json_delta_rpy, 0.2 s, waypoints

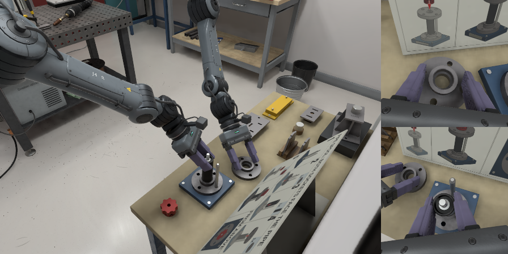R 482 11 116, 56 29 -77, 47 -88 2, 33. L 535 156 31, 74 -26 -61, -34 -94 0, 62. Base. Camera 807 -398 689, -53 55 -64, 73 68 -1

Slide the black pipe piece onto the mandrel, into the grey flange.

{"right": {"position": {"x": 0.0, "y": 0.0, "z": -8.0}, "rotation": {"roll": 0.2, "pitch": 0.7, "yaw": 0.1}, "grip": 0.00}, "left": {"position": {"x": -0.5, "y": -0.3, "z": 1.2}, "rotation": {"roll": -0.6, "pitch": 0.1, "yaw": 0.1}}, "base": {"forward": -0.1, "left": 0.2, "turn_left": 0.0}}
